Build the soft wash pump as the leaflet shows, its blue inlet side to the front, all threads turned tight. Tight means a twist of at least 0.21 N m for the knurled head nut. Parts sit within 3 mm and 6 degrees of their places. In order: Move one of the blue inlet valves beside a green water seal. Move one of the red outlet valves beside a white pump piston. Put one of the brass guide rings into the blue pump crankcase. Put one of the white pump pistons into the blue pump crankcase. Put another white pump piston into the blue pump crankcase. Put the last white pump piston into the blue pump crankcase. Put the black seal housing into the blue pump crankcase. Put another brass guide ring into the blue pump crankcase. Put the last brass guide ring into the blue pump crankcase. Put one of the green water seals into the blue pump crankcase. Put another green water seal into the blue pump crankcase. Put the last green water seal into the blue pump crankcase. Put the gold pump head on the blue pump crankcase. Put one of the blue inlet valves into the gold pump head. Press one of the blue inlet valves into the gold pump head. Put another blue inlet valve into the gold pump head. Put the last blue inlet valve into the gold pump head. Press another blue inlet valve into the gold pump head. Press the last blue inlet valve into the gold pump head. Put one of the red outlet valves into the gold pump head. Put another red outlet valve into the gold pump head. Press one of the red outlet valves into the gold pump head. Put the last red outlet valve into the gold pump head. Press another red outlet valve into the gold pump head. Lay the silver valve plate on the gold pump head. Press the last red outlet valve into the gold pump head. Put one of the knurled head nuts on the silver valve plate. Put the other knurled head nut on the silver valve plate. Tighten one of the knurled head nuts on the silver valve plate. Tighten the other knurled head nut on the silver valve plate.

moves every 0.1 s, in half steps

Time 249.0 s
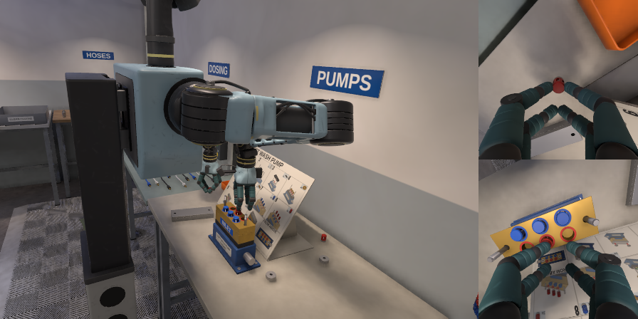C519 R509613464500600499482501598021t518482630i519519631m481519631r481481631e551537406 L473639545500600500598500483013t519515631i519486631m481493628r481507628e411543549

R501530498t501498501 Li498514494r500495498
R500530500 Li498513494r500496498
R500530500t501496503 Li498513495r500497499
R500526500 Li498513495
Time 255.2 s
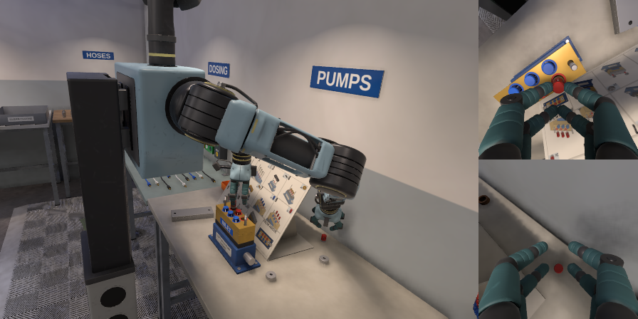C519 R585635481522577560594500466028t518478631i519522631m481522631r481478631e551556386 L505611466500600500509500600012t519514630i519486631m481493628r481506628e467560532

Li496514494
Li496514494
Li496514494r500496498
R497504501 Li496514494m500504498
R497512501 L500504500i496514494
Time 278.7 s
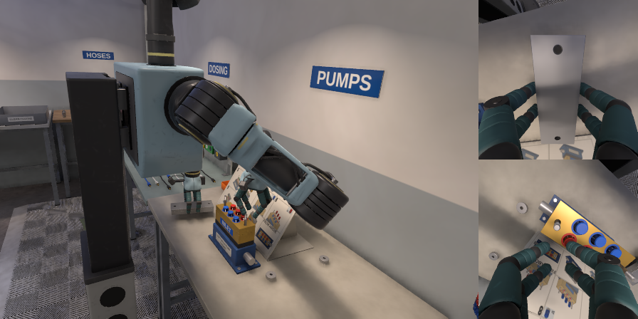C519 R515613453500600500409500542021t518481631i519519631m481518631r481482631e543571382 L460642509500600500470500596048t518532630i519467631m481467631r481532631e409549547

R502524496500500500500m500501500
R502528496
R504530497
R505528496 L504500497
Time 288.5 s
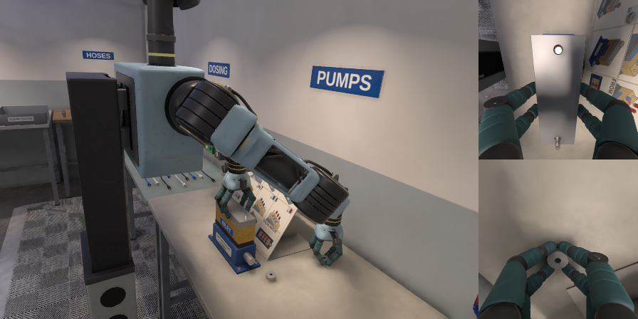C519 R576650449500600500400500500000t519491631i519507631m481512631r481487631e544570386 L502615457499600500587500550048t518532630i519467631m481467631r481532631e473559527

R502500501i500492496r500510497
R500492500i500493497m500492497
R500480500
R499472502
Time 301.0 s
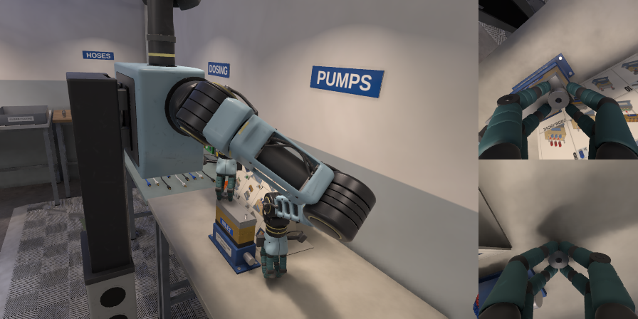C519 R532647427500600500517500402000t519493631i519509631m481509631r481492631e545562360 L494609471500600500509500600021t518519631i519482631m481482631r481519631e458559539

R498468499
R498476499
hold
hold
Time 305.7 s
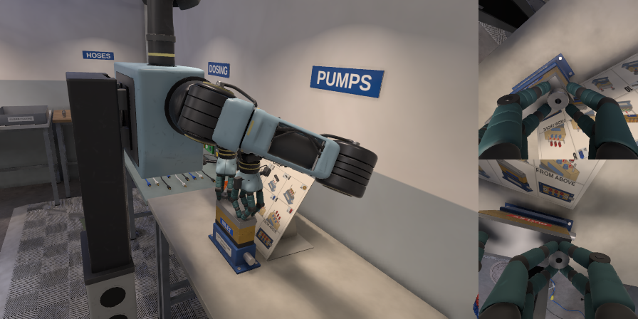C519 R510609442500600500571500429000t519493631i519509631m481509631r481493631e553552380 L494609472500600500509500600021t518519631i519482631m481482631r481519631e458559539

R500504500501572498500t500500499i500499500m500499500r500500499 L497502501500584500500e516462508
R500504500500598500500t500499500i500502500m500501500r500498500 L497502501500616500500t500496500i500505500m500505500
R500506500500608500500m500501500r500499500 L498504499500628500500t500496500i500505500m500505500r500495500
R500506500500612500500 L498504499500630500500t500496500i500504500r500495500
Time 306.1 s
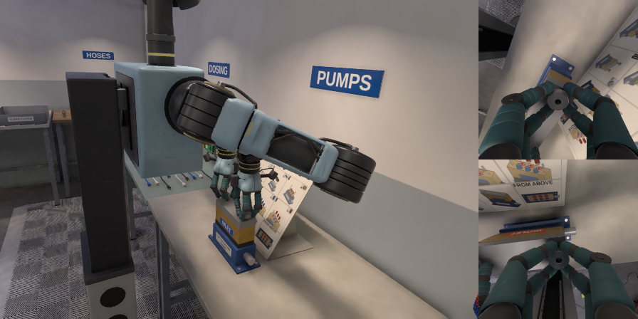C519 R511609442500600500532500405003t519491631i519510631m481511631r481491631e552555378 L494609472500600500559500581011t518514631i519487631m481487631r481514631e459555540

R498504499500612500500 L500502500500632500500t500496500m500499500
R498504499500612500500 L500502500500632500500t500498499i500505498m500505498r500496498
R498504499500612500500 L498502499500632500500t500495497i500510495m500511495r500490495
R498504499500612500500 L498502499500632500500t500492496i500516492m500517492r500485492
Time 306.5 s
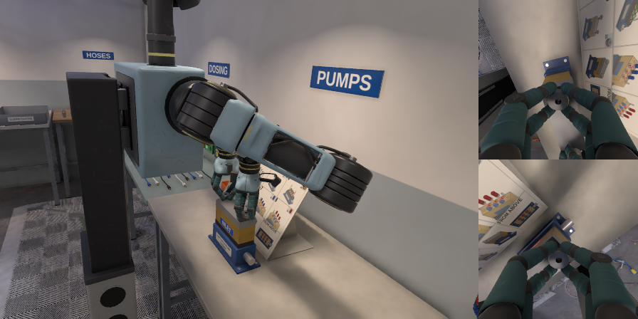C519 R511609442500600500469500405003t519491631i519511631m481511631r481491631e550559377 L494609472500600500598500518003t518510630i519491630m481490630r481511630e461551540

R498504499500612500500 L498502499500632500500i500514493m500515493r500486493e515454506
R497504501498614499500 L500502500500632500500
R497504501498614499500t500500499m500499499 L500500500500634500500t500495498r500487494
R497504501500612500500 L500500500500634500500
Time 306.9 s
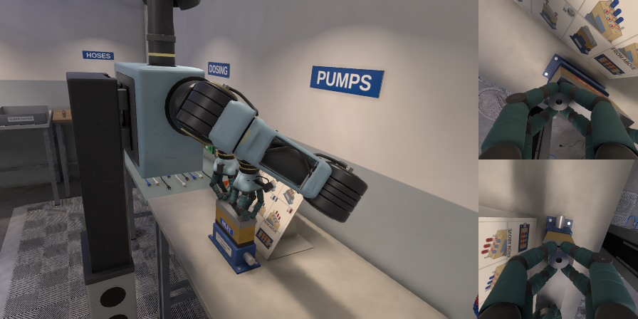C519 R511609442500600500418500442003t519491631i519511631m481511631r481491631e548563376 L494609472500600500584500446000t519509629i519493629m481493629r481510630e464546540

R497504501501612498500 L500500500500632500500
R497504501501612498500t499501500 L498500499500632500500
R497504501500612500500t499494500i500507500m500506500r500491500 L498500499500632500500
R497504501500612500500t499490500i500510500m500510500r500488500e491514504 L498500499500632500500t500499499i500506497m500506497r500492497
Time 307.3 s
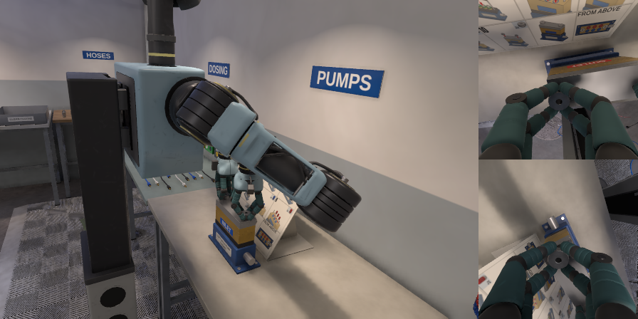C519 R511609442500600500400500502005t519490631i519511631m481512631r481490631e545568375 L494609472500600500524500403000t519509629i519493629m481493629r481510630e465543540

R497504501500600500500t499489500i500511500m500510500r500487499 L498500499499618502500t500505501i500496500m500496500r500501500
R498502499500534500500t500493500i500505500m500504500r500494500 L498500499499548502500t500509502i500489501m500489501r500508501
R498502499500456500500t500499500i500501500r500499500 L498500499500466500500t499509502i500489501m500489501r500509501e497484505
R498502499500398500500i500498500r500502500 L498502499500404500500t499508502i500490502m500489502r500509501
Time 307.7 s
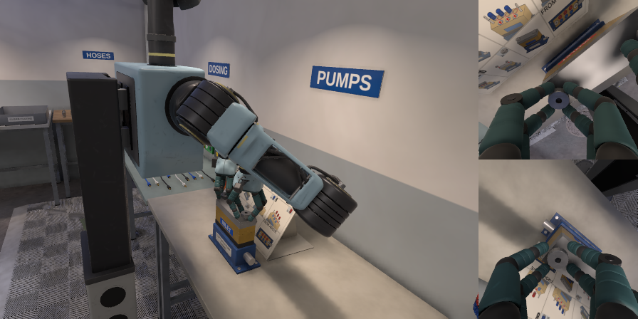C519 R510609442500600500404500530024t518480631i519520631m481520631r481479631e544569375 L494609472500600500487500401014t519516631i519485630m481486630r481515631e466541540

R499502502500372500500m500499500r500502500 L498504499500376500500t500503501i500495501m500495501r500504501
R500502500500364500500 L500504500500366500500i500499500r500501500
R500502500500362500500 L500504500501364498500m500501500
R498504499500360500500 L498504499501364498500i500501500
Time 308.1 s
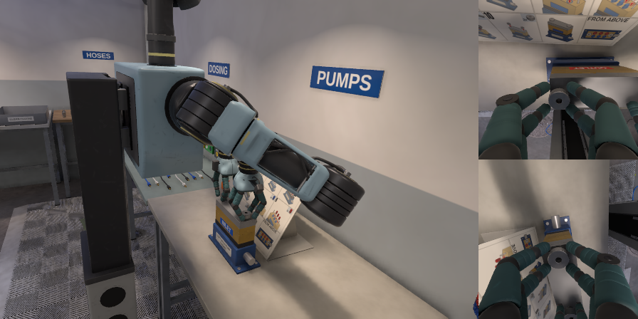C519 R511609442500600500410500457021t518481630i519519631m481519631r481481631e547564376 L494609472500600500556500417021t519519632i519481631m481481631r481519631e464545541

R498504499500360500500 L498502499501364498500e492506502
R498502499500360500500 L498502499500364500500
R498502499500362500500 L500502500500364500500
R500502500500362500500 L501504498500364500500
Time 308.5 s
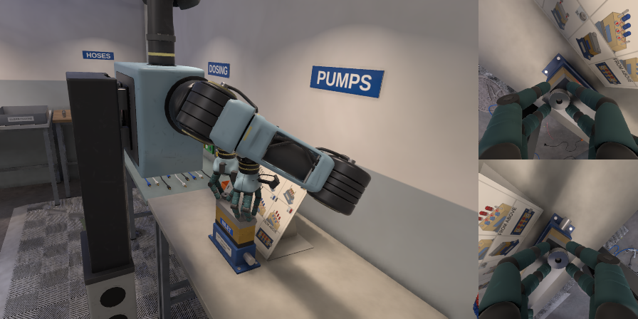C519 R510609442500600500468500405021t518481630i519518631m481519631r481481631e550559377 L493609472500600500598500480021t519519632i519482631m481482631r481519631e462548541

R500502500500360500500 L499504497500364500500
R499502502499360502500 L499504497500364500500
R497502501499360502500t500503500i500495500m500496500r500504500 L498502499500364500500t500494500i500505500m500505500r500495500e493510501
R498504499499362502500 L498502499500364500500
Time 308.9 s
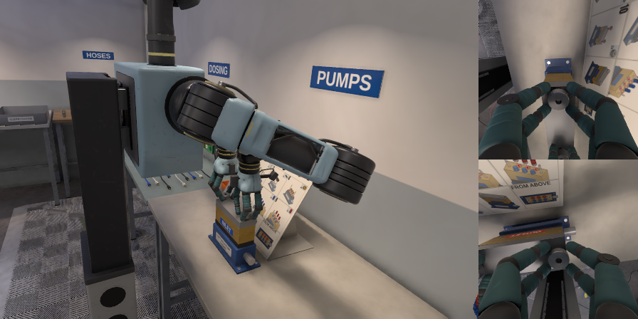C519 R511609442500600500545500411020t518482630i519518631m481518631r481482631e552555379 L494609472500600500584500554019t519518632i519482631m481482631r481518631e460553540

R498502499502362501500t500503500i500495500r500504500 L500502500502364501500t500494499i500505500
R500502500502362501500t500503500i500495500m500496500r500504500 L500504500500362500500t500495499i500505500m500505500r500495500
R500502500500374500500t500503500i500496500m500496500r500504500 L498504499500376500500i500504500r500495500
R498504499500448500500t500503500r500504500 L498504499500450500500t500497499i500504498m500504498r500496498
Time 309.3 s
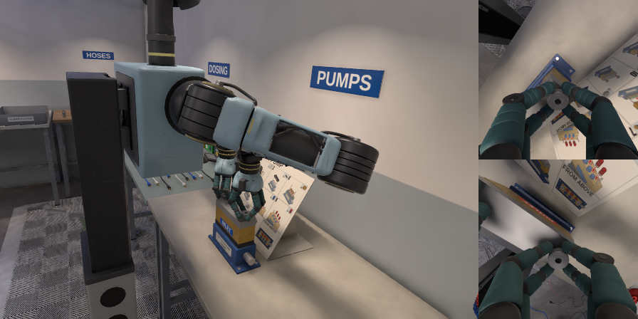C519 R511609442500600500595500468010t518486630i519512631m481514631r481487631e553550380 L494609472500600500523500597006t519511631i519488631m481487631r481512631e458558539

R498504499500534500500t500503500m500496500r500503500e503490499 L498504499500532500500t500495498i500508496m500509496r500492496
R497504501500598500500t500503500i500499500m500501500 L500504500500596500500t500493497i500512494m500513494r500489495
R499504502500628500500t500502499i500494498m500495498r500505498 L498502499500624500500t500496498i500508496m500509496r500492496e520454509
R499504502500638500500t500505498i500488495m500490496r500510496 L498502499500634500500t500496498i500509496m500510496r500491496
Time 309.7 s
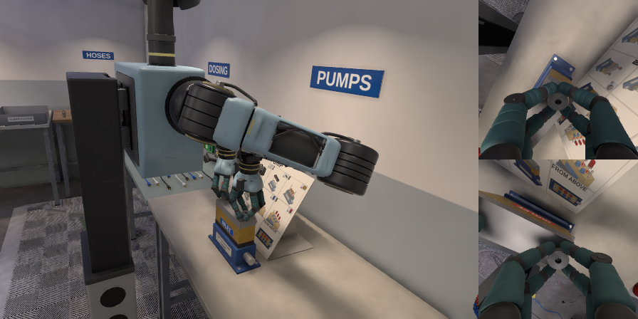C519 R511609442500600500579500439005t518488630i519510631m481512631r481490631e553552379 L494609472500600500553500585000t519507629i519491629m481490630r481510630e459556540

R500502500500640500500t500508496i500484492m500485493r500514493 L498502499500636500500t500496498i500510495m500510495r500490495
R497502501500640500500i500486493 L500502500500636500500t499495498i500511495m500512495r500488495
R497502501501640498500t500508497i500487494m500487494r500513494 L499502502500636500500
R497500501501640498500i500487494m500487494r500513494 L500500500500636500500t499494498i500511495m500512495r500487495
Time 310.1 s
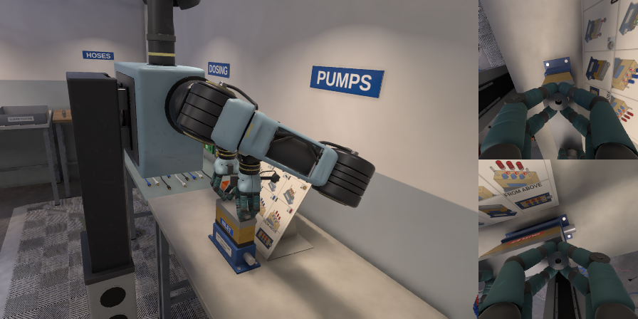C519 R511610442500600500512500401000t519491629i519507630m481509629r481492629e551557378 L494610472500600500597500523000t519507629i519492629m481491629r481510629e461551540

R499500502500640500500 L498500499500636500500i500512495
R499500502500640500500 L498500499498636499500
R499500502500640500500m500487495e495514502 L498502499498636499500e511454506
R497500501500640500500 L498502499500636500500
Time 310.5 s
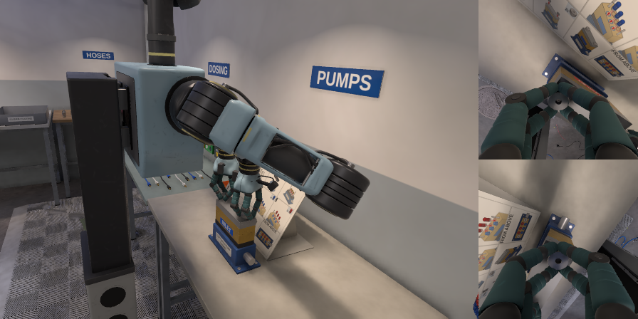C519 R511610442500600500437500422000t519492629i519506630m481508629r481494629e549562376 L494610472500600500586500449000t519507629i519493629m481492630r481510630e463547541

R497500501500640500500 L498502499500636500500
R499500502500640500500 L498502499500636500500t500495498i500510496m500510496r500489495
R499500502500640500500i500488494 L498500499500636500500i500509496m500509496r500490495
R499502502500640500500t500502499i500494496m500493496r500507497 L497502501500636500500t500499499i500505497m500505497r500494497
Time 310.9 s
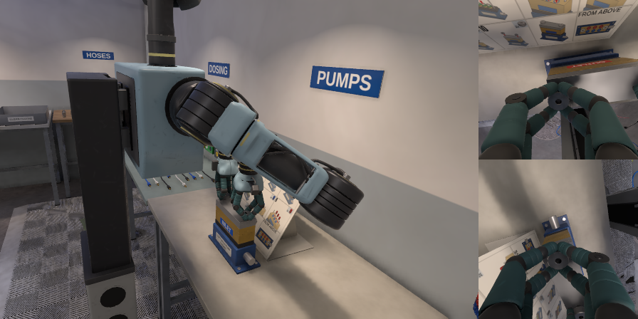C519 R511610442500600500401500490000t519492629i519506630m481507630r481493629e546567375 L494610472500600500525500403000t519507629i519492630m481492630r481510630e465543540

R499502502500632500500t500495501i500504500m500503500r500496500 L497502501500628500500t499506501i500496500m500496500r500502500
R499500502498596499500t500490502i500511501m500510501r500489501 L497502501500592500500t499511502i500490501m500490501r500508501
R497500501498554499500t499490502i500512501m500511501r500488501 L498502499500552500500t499511502i500489502m500490502r500509501
R497502501t499492501i500512501m500511501r500489501 Lt500510501i500490501m500490501r500508501
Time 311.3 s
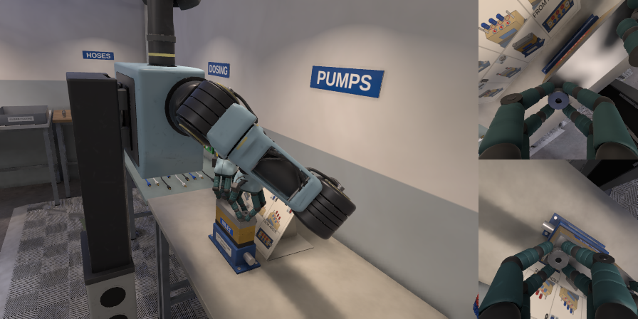C519 R511609442500600500412500548014t519484631i519514631m481515631r481486630e543571374 L494609472500600500468500405014t519516631i519485630m481485630r481515631e466540540

Rt500497501m500505501r500495501 Lt500504501i500495501m500495501r500504501
Ri500502500m500501500 L500502500t500501500i500499500m500499500r500501500
Rt500501500i500499500r500501500 Lt500499500
R498502499500476500500i500498500 L498502499500476500500e498480504
